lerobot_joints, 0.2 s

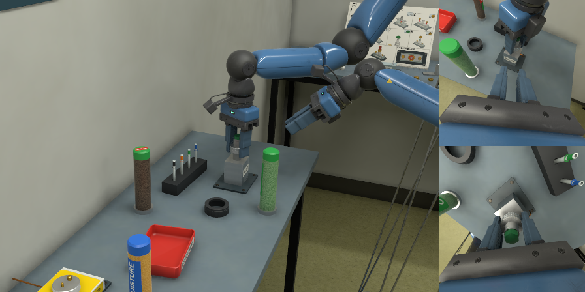R joints -22 31 61 0 -92 162, 579 -11 95, 0 0 -100, 64 -76 0, 37. L joints -42 -14 118 -29 -63 -142, 447 12 172, 76 -10 -64, -13 -99 0, 22. Torso joints 819. Camera 691 1225 651, -5 -91 -40, -100 4 3
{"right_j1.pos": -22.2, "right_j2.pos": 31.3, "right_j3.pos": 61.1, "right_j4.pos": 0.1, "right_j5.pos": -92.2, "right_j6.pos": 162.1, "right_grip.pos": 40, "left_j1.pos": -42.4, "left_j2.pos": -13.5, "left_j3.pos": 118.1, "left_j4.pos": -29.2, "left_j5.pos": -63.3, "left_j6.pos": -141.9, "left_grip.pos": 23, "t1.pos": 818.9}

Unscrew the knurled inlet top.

{"right_j1.pos": -22.2, "right_j2.pos": 31.4, "right_j3.pos": 61.0, "right_j4.pos": 0.1, "right_j5.pos": -92.2, "right_j6.pos": 145.1, "right_grip.pos": 29, "left_j1.pos": -42.4, "left_j2.pos": -13.5, "left_j3.pos": 118.1, "left_j4.pos": -29.2, "left_j5.pos": -63.3, "left_j6.pos": -141.9, "left_grip.pos": 23, "t1.pos": 818.8}
